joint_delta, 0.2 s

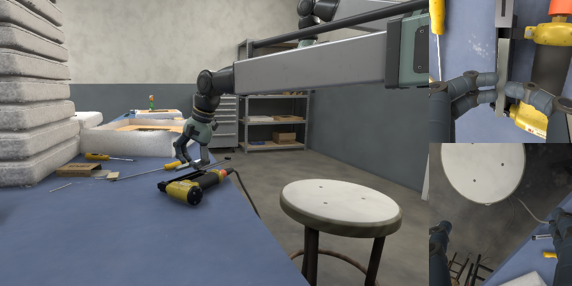R joints 14 109 151 0 -109 -97, 574 -302 279, 0 0 -100, 12 99 0, 126, tips 0 -75 146, 12 74 147, -12 74 147. L joints -12 86 256 -3 -64 7, 802 27 65, 37 -3 -93, -92 8 -37, 5, tips 0 12 129, 12 -10 131, -12 -10 131. Torso joints 579. Camera 342 570 273, 55 -81 -20, -83 -56 -1

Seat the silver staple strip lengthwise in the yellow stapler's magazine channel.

L503487510505510497495t500497498i500503499m500503499
